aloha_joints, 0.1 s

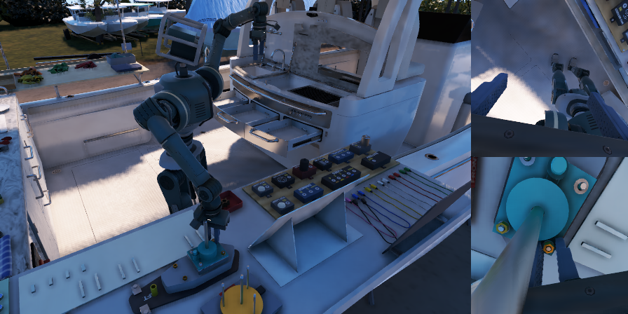R joints -36 122 -12 88 -50 45 78, 376 -554 91, 0 0 -100, -100 0 0, 18. L joints -1 141 37 93 -32 109 -148, 312 276 536, 0 0 -100, 0 -100 0, 110. Torso joints 507. Base. Camera 689 -1257 865, -27 82 -51, 95 31 0
[-0.012, 2.467, 0.638, 1.624, -0.566, 1.897, -2.589, 1.00, -0.634, 2.129, -0.210, 1.529, -0.868, 0.791, 1.358, 0.17, 0.507, 0.000, 0.000, 0.000]

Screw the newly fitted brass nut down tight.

[-0.011, 2.467, 0.638, 1.625, -0.566, 1.897, -2.588, 1.00, -0.607, 2.066, -0.160, 1.531, -0.981, 0.847, 0.975, 0.17, 0.507, 0.000, 0.000, 0.000]
